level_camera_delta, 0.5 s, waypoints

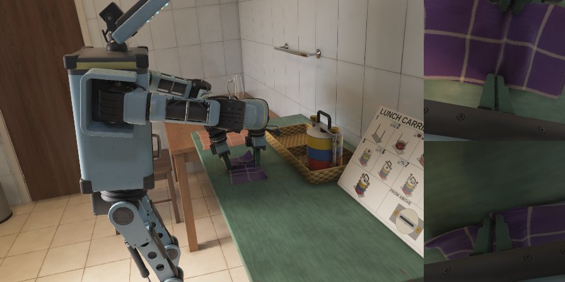R 119 605 1275, -6 100 -1, 11 0 -99, 7. L 5 605 1262, 23 97 2, 10 -1 -100, 3. Base. Camera 1482, -4 36 93, 99 11 0

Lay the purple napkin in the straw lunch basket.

R509362497501510501499 L508365508502510499503 B500500500
